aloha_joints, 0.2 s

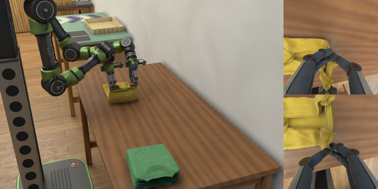R joints -18 -5 120 26 -101 115, 414 -94 115, 7 -21 -98, 0 -98 21, 0, tips 0 -8 145, 12 5 147, -12 4 147. L joints -22 20 83 49 -81 114, 552 -93 116, 0 -24 -97, -1 -97 24, 0, tips 0 6 145, 12 -4 147, -12 -5 146. Torso joints 671. Base. Camera 62 -1770 876, 27 86 -43, 95 -31 -3
[-0.387, 0.355, 1.449, 0.859, -1.413, 1.984, 0.00, 0.000, 0.006, 0.145, 0.012, -0.004, 0.147, -0.012, -0.005, 0.146, -0.318, -0.080, 2.094, 0.454, -1.770, 2.004, 0.00, 0.000, -0.008, 0.145, 0.012, 0.005, 0.147, -0.012, 0.004, 0.147, 0.671, 0.000, 0.000, 0.000]

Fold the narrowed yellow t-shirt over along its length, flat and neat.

[-0.380, 0.352, 1.454, 0.866, -1.418, 1.979, 0.00, 0.000, -0.009, 0.137, 0.012, 0.009, 0.140, -0.012, 0.007, 0.141, -0.330, -0.076, 2.091, 0.448, -1.768, 2.014, 0.00, 0.000, 0.007, 0.138, 0.012, -0.007, 0.141, -0.012, -0.008, 0.141, 0.671, 0.000, 0.014, 0.000]
